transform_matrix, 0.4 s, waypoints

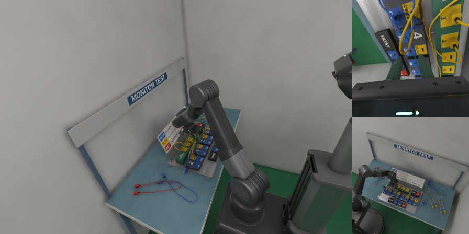R 436 -342 152, -25 -19 -95, 96 -21 -21, 35. Base. Camera 67 501 920, 44 -73 -52, -89 -45 -13
matrix: 0.157 0.957 -0.245 0.436 0.961 -0.205 -0.185 -0.342 -0.228 -0.206 -0.952 0.152; gripper: 0.035
base: 0.000 0.000 0.000

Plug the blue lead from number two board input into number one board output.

matrix: 0.138 0.987 -0.080 0.450 0.955 -0.111 0.275 -0.223 0.262 -0.115 -0.958 0.134
